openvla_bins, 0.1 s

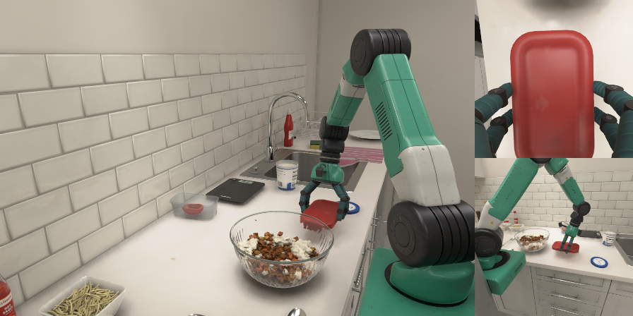R 258 162 1021, -12 99 5, -85 -13 51, 91, tips 18 -55 147, 18 52 147, -18 52 147, -18 -54 147. Camera 518, -2 -96 -28

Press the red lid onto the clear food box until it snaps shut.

112 122 132 129 140 132 153 128 128 128 128 128 128 128 128 128 128 128 128
